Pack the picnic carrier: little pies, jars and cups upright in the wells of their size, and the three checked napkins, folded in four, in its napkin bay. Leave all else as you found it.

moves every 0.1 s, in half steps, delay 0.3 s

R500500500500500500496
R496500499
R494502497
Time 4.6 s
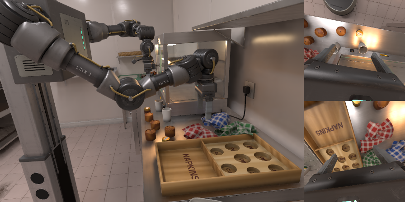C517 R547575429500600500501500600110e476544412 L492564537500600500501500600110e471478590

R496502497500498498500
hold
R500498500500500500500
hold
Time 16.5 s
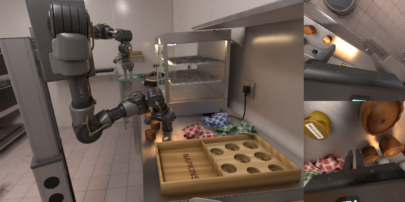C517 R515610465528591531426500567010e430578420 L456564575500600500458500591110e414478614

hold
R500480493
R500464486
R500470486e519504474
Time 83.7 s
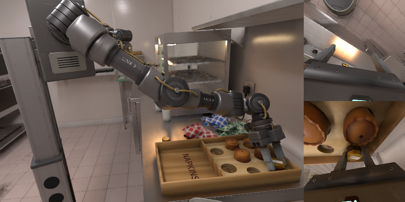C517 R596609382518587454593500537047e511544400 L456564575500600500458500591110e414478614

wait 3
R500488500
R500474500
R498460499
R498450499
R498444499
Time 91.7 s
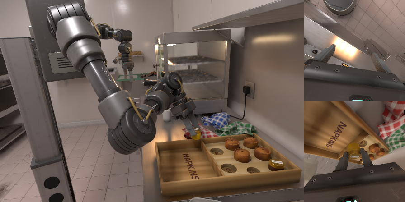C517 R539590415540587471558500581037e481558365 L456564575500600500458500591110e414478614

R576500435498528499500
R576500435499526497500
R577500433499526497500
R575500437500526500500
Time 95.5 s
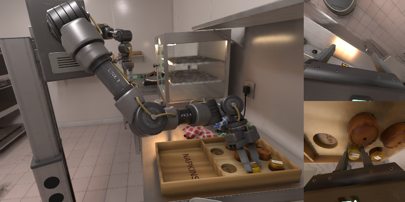C517 R576609382523587456588500547037e491560385 L455564575500600500458500591110e414478614

hold
hold
hold
hold
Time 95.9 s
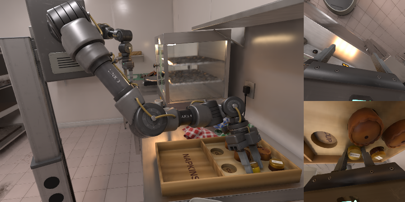C517 R577609381523587456588500547042e491560384 L456564575500600500458500591110e414478614

R500490500
R500476500
R500458500
R500446500
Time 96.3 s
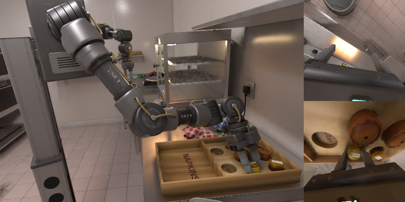C517 R576609381523587456588500547042e491560384 L456564575500600500458500591110e414478614

R500442500
R497444505500498500500
R483454522498490499500
R468466541498482499504
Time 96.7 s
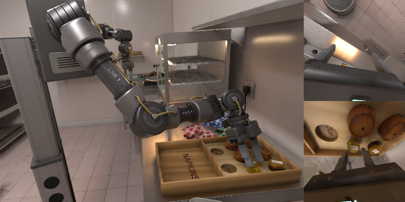C517 R576602382523587456588500547042e492558381 L456564575500600500458500591110e414478614

R452480562499474497500
R442490574498468496506
R438498581498464496500
R438500584499464497503
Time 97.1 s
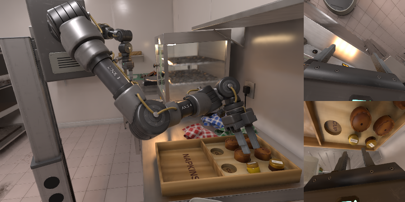C517 R573592386527586457585500553042e492556376 L456564575500600500458500591110e414478614

R439500582499466497500
R438500584499466497500
R438500584498464496500
R438498584498464496505
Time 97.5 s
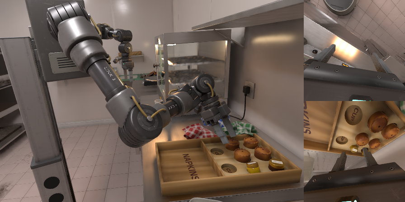C517 R561590402539585464570498572051e486558370 L456564575500600500458500591110e414478614

R437498585499464497500
R437498585499464497500
R437500585499464497500e520492510
R436498587499464497505e524492518
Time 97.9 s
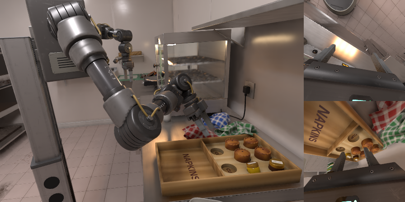C517 R548590419549583474550498587056e485557368 L456564575500600500458500591110e414478614

R437498586499466497500e520498528
R436498587499464497500
R438498588498464496500
R438500588498464496505
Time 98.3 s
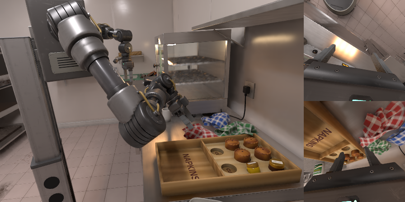C517 R535590437556582486526498596061e489555369 L456564575500600500458500591110e414478614

R441502590499464497500
R445504595499464497500
R455506595499468497500
R464510591501474498505
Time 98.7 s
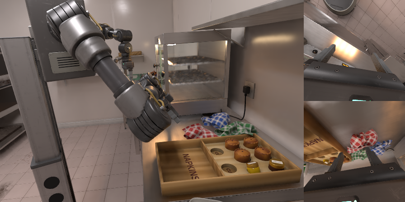C517 R524589452560580498505499600066e493556378 L456564575500600500458500591110e414478614

R470512593501478498500
R478514593501480498500
R483516592501482498500
R486518591501482498505
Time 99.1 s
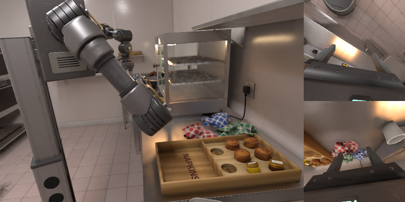C517 R513591474561578513479500598071e495558391 L456564575500600500458500591110e414478614

R490518592501482498500
R494520587501482498500
R503520564503486499500
R513522539502494501497
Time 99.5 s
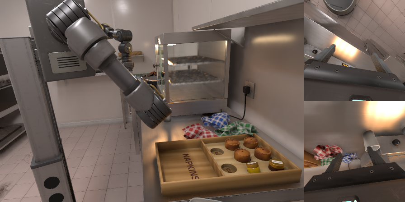C517 R509594493560577521466500594076e496559406 L456564575500600500458500591110e414478614

R520522520
R525522514
R527522510501500498497
R525522509
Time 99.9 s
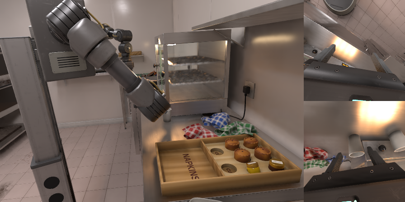C517 R510598507558577527458500591076e496558416 L456564575500600500458500591110e414478614

R521518509
R514514507
hold
R502502501
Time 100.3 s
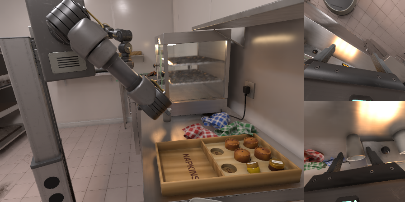C517 R515603509559576527458500591070e498557419 L456564575500600500458500591110e414478614

R500500500500498500497
R500500500500500500497
hold
hold
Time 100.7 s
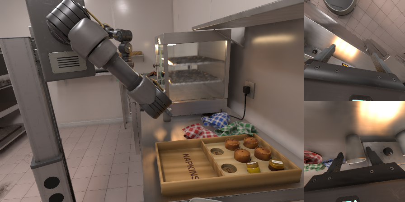C517 R517605510559576527458500591070e498556419 L456564575500600500458500591110e414478614

hold
R498500499500500500497
R498500499500500500496
hold
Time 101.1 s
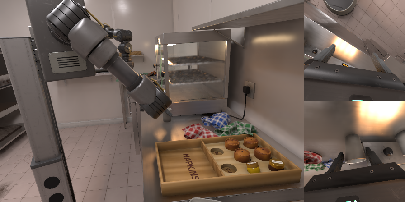C517 R517605510559576527458500591067e498556419 L456564575500600500458500591110e414478614

R501498498500500500497
hold
R500500500500500500497
hold
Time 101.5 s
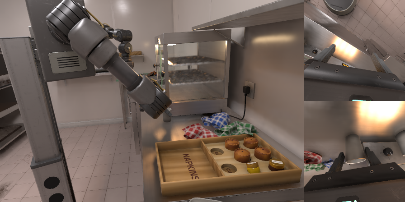C517 R517605510559576527458500591060e498556419 L456564575500600500458500591110e414478614

R500500500500500500497
hold
hold
hold
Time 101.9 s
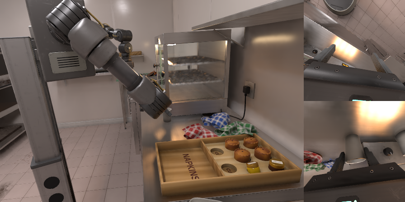C517 R517605510559576527458500591055e498556419 L456564575500600500458500591110e414478614

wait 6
R497490498
R493480493
R489468488
R488460478
R489454462
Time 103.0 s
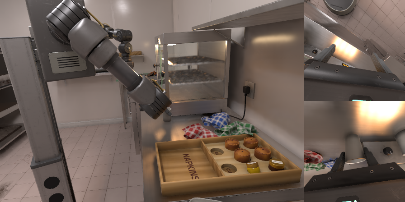C517 R517604510559576527458500591055e498557419 L456564575500600500458500591110e414478614

R493454441
R498458427
R503464418500500500500
R509468413
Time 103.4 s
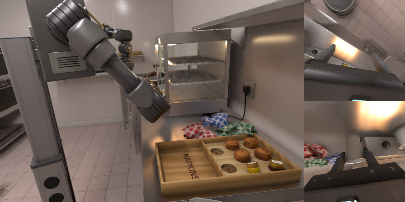C517 R514595504558577527458500591055e496558414 L456564575500600500458500591110e414478614

R515472412
R522478412500508500500
R529486412500518500500
R536492411498522499500
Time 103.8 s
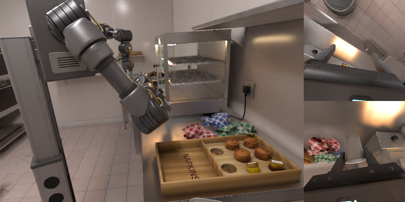C517 R515588487558577527458500591055e493561399 L456564575500600500458500591110e414478614

R542496413498522499500
R542500413500522500500
R542500413500522500500
R542500413500520500500
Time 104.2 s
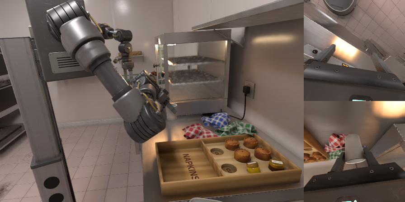C517 R521585469561577520468500595055e489561383 L456564575500600500458500591110e414478614

R541498415500520500500
R541498412498522499500
R541498415499522497500
R543500411499520497500
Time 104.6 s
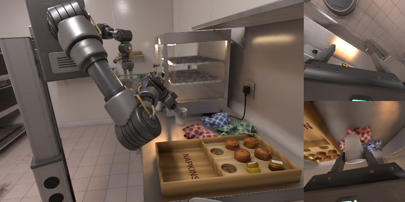C517 R530586451563577511483500598055e485558370 L456564575500600500458500591110e414478614

R544500411500520500500
R541498412500522500500
R541498412500522500500
R542498413498522499500
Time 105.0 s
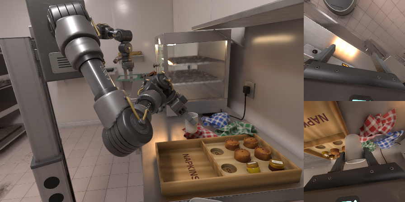C517 R538585432564577502497500600055e479556360 L456564575500600500458500591110e414478614

R542500413498522499500
R544498414498522499500
R542500413500520500500
R542500413500520500500
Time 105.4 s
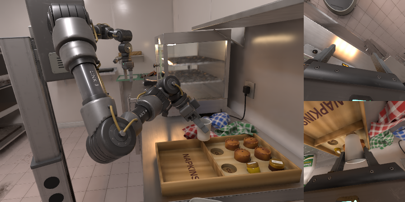C517 R547585414563577492513500599055e468560359 L456564575500600500458500591110e414478614

R537504417500522500500
R531516434498518499500
R522530455498512499500
R514542475
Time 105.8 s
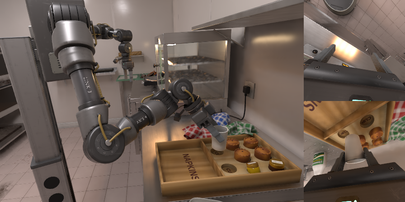C517 R554585398562577484525500597055e461567366 L456564575500600500458500591110e414478614

R505544492
R500538500
R497526501
R499512502
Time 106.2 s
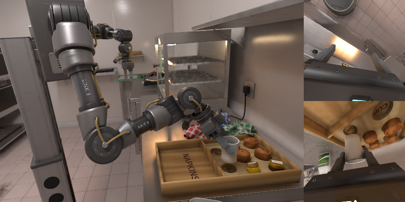C517 R559592388560577478534500594055e459570370 L456564575500600500458500591110e414478614

R499506502
hold
hold
hold
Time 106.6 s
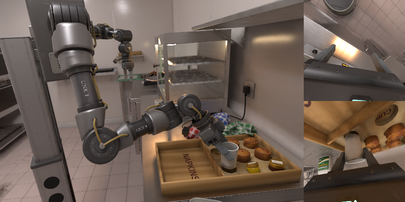C517 R559597388560577478534500594055e456571373 L456564575500600500458500591110e414478614

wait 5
R501502498
R504506498
R504512498
R501518498
R501520498
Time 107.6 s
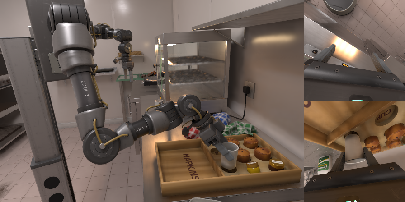C517 R559597388560577478534500594055e456571373 L456564575500600500458500591110e414478614

R500520500
R500516500
R498512499
hold
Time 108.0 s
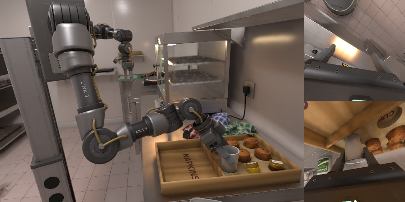C517 R560600388560577478534500594055e455572375 L456564575500600500458500591110e414478614

hold
hold
R500500500500500500509
hold
